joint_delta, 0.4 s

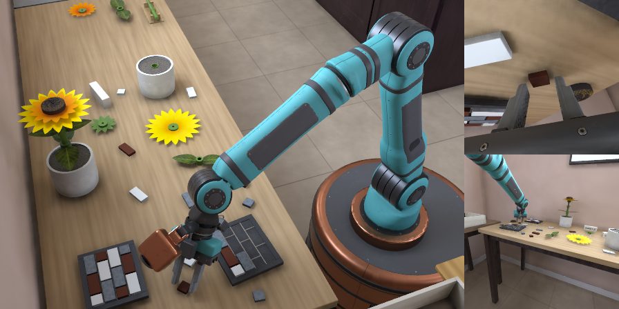R joints 4 13 103 28 37 -48, 869 4 23, 51 24 -82, -43 90 0, 36. Camera 1146 567 1017, -43 -58 -69, -80 59 0

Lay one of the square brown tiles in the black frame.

R499502500501497500486
